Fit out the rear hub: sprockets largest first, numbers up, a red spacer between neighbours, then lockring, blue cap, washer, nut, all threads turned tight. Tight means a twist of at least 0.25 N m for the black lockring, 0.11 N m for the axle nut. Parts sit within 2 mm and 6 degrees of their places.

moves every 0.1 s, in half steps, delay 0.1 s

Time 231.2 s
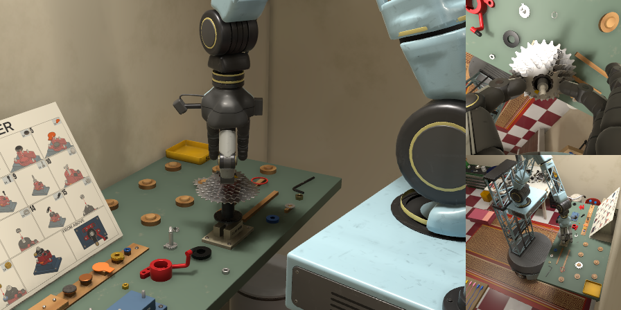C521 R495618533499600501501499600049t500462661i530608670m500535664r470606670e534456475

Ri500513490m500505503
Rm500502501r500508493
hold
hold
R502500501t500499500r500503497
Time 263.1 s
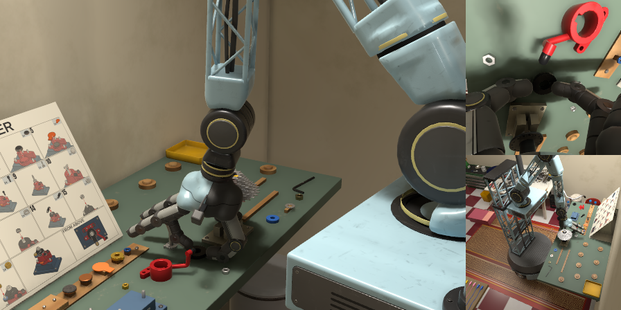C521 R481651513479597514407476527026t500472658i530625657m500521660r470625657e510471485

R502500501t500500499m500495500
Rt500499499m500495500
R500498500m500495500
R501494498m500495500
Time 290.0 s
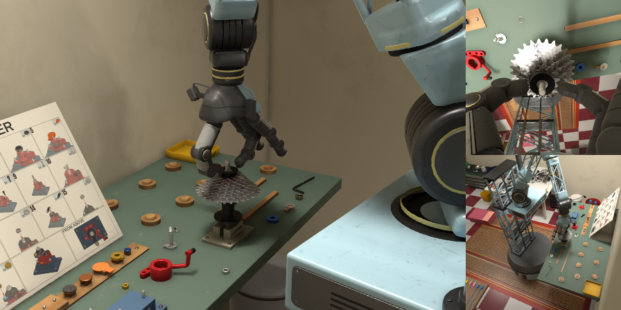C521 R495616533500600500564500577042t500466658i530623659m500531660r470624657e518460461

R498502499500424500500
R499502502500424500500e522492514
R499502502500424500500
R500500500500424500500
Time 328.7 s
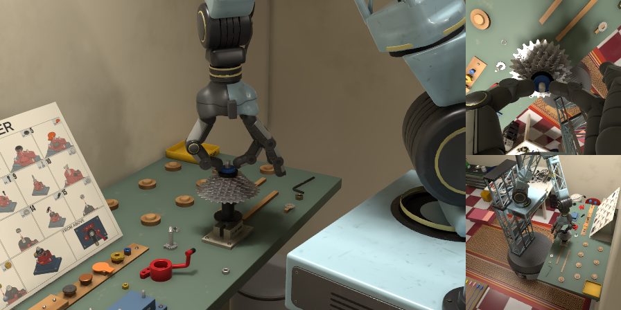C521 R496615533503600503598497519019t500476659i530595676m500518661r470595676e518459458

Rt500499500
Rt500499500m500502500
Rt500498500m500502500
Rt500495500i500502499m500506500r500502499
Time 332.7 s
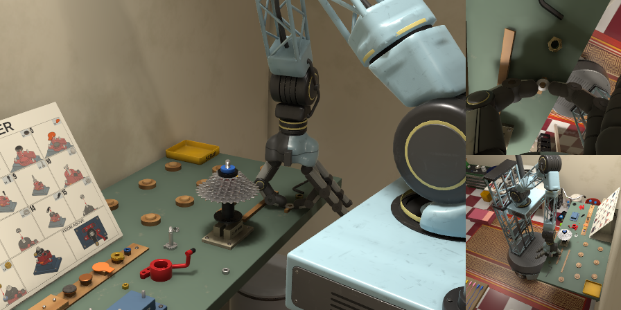C521 R529651563500600500597500476014t500480658i530621660m500517661r470622659e512482508

Rt500501498i500500499m500495497r500499501
Rt500502499i500499501m500494498r500498502
R500502500i500499501m500496499r500497502
Rr500497502
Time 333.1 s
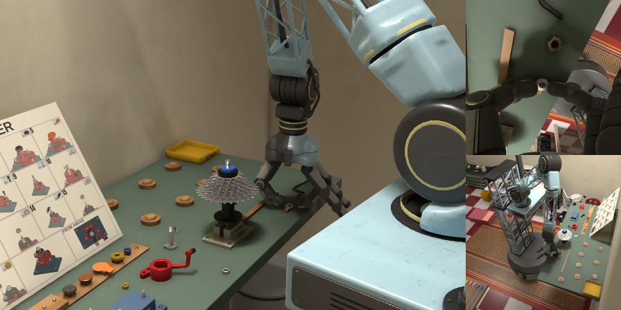C521 R529651563500600500597500476012t500480657i530618663m500515659r470620661e512482508

Rt500503499i500499500r500498502
R500502500r500495504
R500500500
R500498500t500503499i500495503r500498501
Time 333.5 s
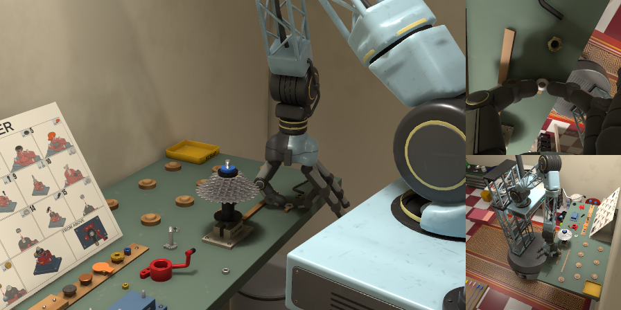C521 R529651563500600500597500476012t500480658i530616664m500515660r470616665e512482507

R500494500
R500486500r500499500
R500478500r500497502
R500468500
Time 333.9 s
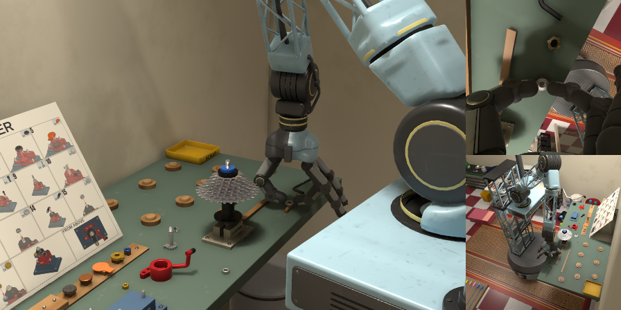C521 R529648563500600500597500476012t500480658i530612666m500515660r470613666e512481506

R500464500
R501476498
R500494500
hold
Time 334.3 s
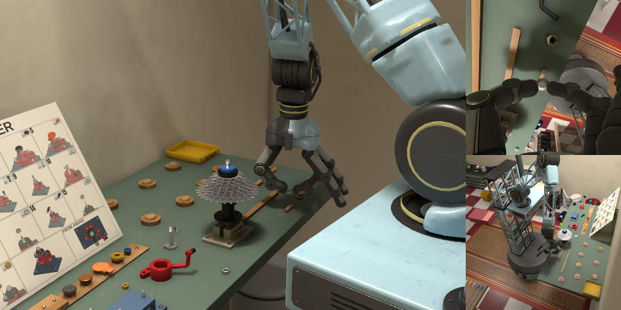C521 R529642563500600500597500476012t500480658i530612666m500515660r470611667e513477501

hold
R500488500
R501472498500498500500
R498452495500486500500
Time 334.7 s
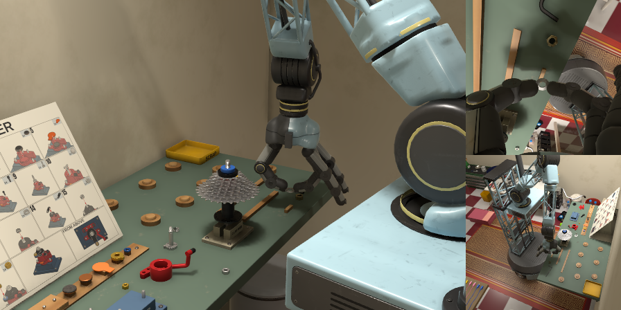C521 R529640563500600500597500476012t500480658i530612666m500515660r470611667e513476500

R491438490500472500500
R477424481500458500500
R462418465498448499500
R443428450498444499500
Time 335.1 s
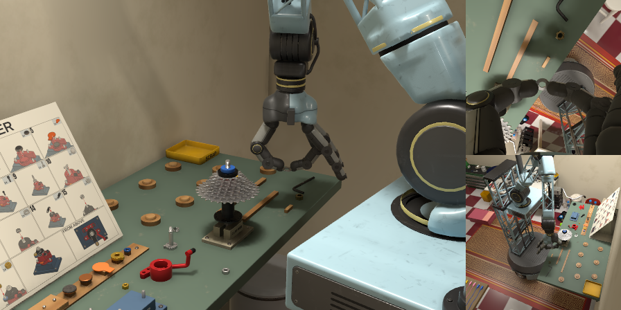C521 R526625560500600501600500500012t500480658i530612666m500515660r470611667e518468489

R432444440498446499500
R426456433498446499500
R422462432498444499500
R425468435498444499500
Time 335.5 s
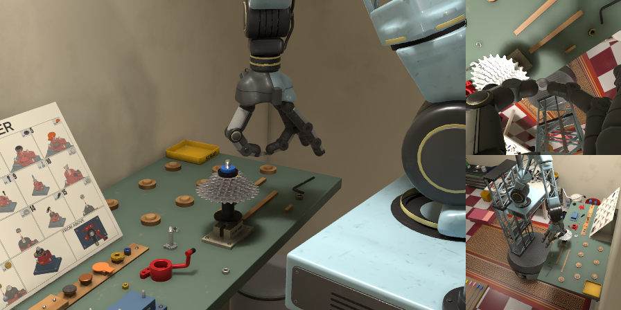C521 R511613547500600500591500541012t500480658i530612666m500515660r470611667e526458473

R432474440498446499500
R443488450498452499500
R457500461497458501500
R473510480497474501500
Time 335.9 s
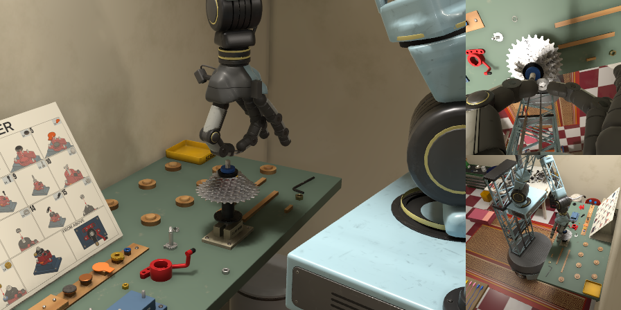C521 R498608534501600500569499572012t500480658i530612666m500515660r470611667e531455464

R490514492
hold
hold
hold
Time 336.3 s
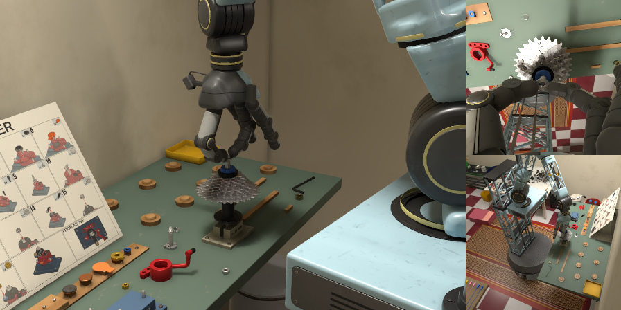C521 R495610533501600499564500577012t500480658i530612666m500515660r470611667e530455464

R502504501
R502506501503500499500
R502506501
R500508500503500499500
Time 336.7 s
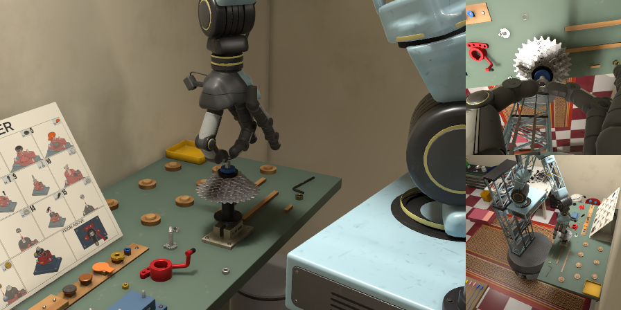C521 R496610533501600500564499577012t500480658i530612667m500515660r470611667e529455464

R500512500
R500514500
R500514500
R500512500
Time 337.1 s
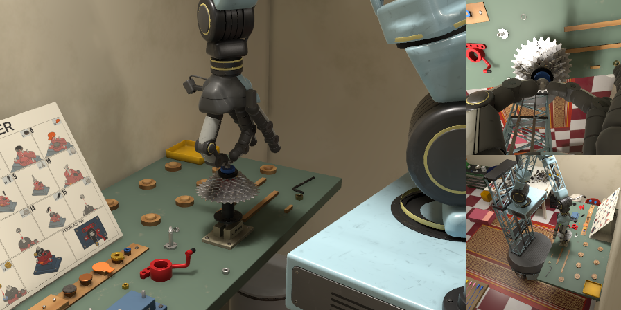C521 R496612533502600500564498577012t500480658i530612666m500515660r470611667e528456464

R500512500
R500510500
hold
hold
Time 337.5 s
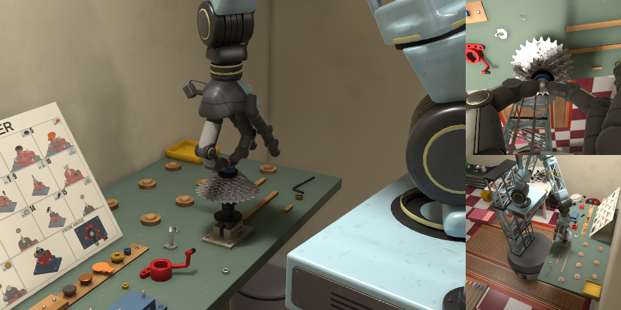C521 R496614533502600500564499577012t500480658i530612666m500515660r470611667e526457465

Rm500497499
R500500500t500501499m500498499
Rt500499500m500500499
Rm500501500
Rt500499500
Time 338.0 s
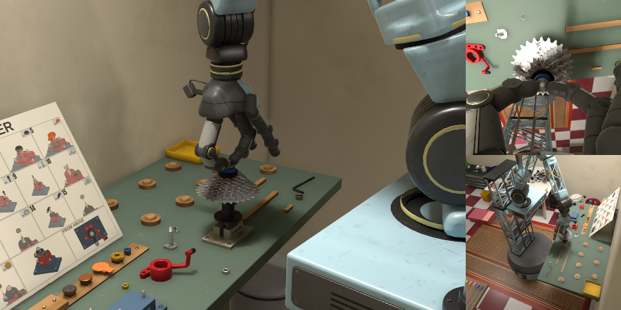C521 R496614533502600500564499577012t500480658i530612667m500515660r470611667e526456465

Rt500498500m500502500
Rt500497500m500503500
Rt500497500i500504498m500505500r500504497
Ri500508494r500508494
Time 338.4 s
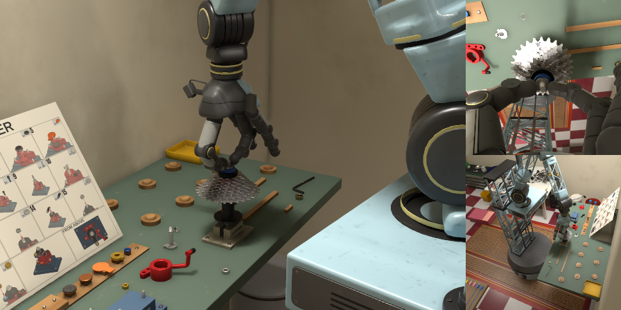C521 R496614533502600500564499577016t500478658i530612667m500517660r470611667e526456465

R502500501t500500501i500509493m500502500r500510492
R502486501t500498500i500508494m500503500r500509493
R503472503500496500500i500506496r500506495
R514458514502478501500r500504497
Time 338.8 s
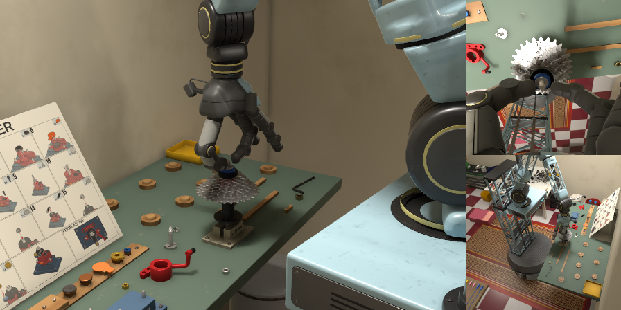C521 R496613533502600500564498577021t500477658i530621660m500521660r470621660e528456465

R526458528503456499500i500501499
R540482542503442499500
R548512551501436498500i500502498
R549530553501436498500
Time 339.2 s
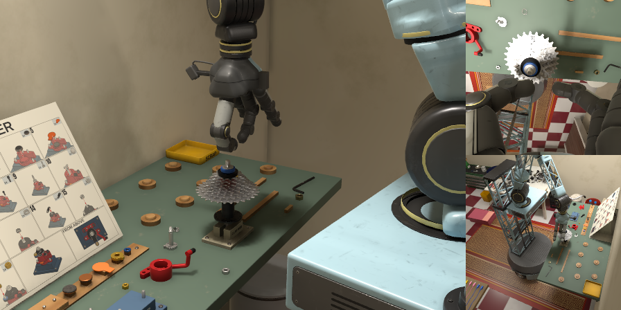C521 R501605538501600503540497592025t500475658i530623659m500523660r470625657e536453465

R546536550502438501500
R543538545504440501500i500503497
R541536545504444501500
R542534543502444501500
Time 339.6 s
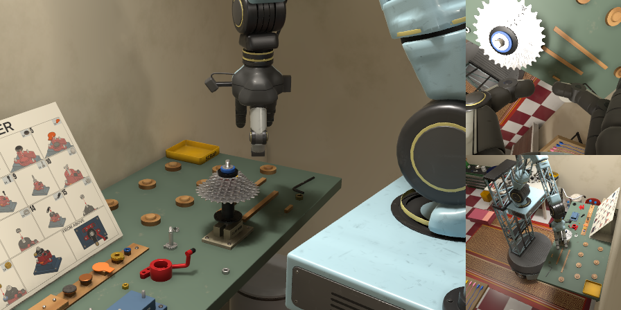C521 R511612549500600504494496600025t500475658i530623659m500523660r470625657e536455476

R540536542502444501500
R540536542504446501500
R538534541504448501500
R538532541502446501500
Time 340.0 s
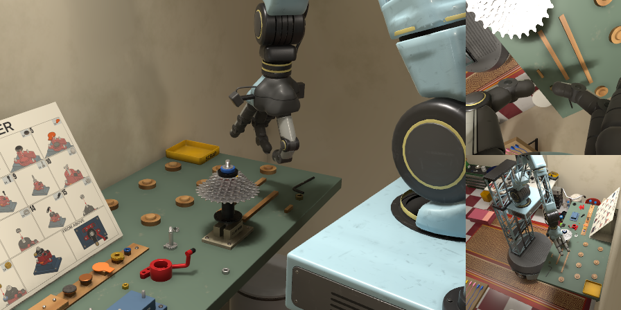C521 R519620558497600505454495589025t500475658i530623659m500523660r470625657e540458488

R538534541502446501500
R540536542502446501500
R539540539501446503500
R537544539501444503500
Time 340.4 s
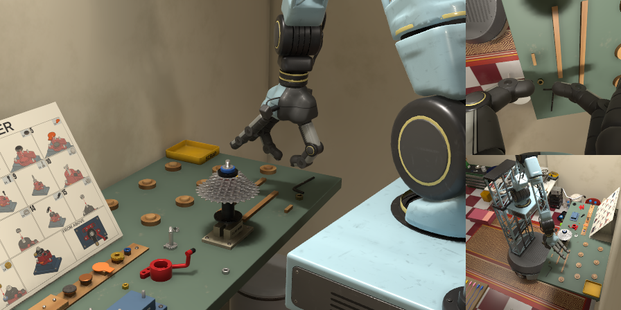C521 R528627567495600504423494563025t500475658i530623659m500523660r470625657e546462501

R535548538501440503500
R531554532501432503500
R524558523501438503500
R512548515501460503500e521528543
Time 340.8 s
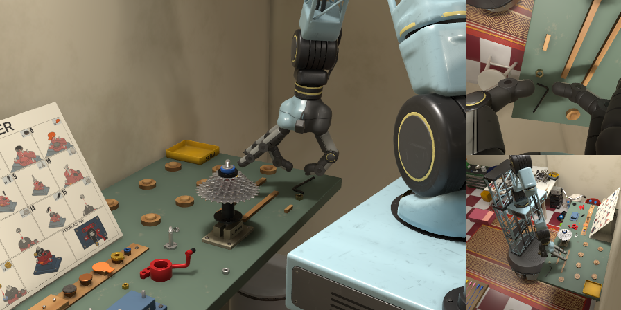C521 R535637575492600501403492522025t500475658i530623659m500523660r470625657e556469516

R502532505502482501500e505516523
Re500506506
hold
R500502500
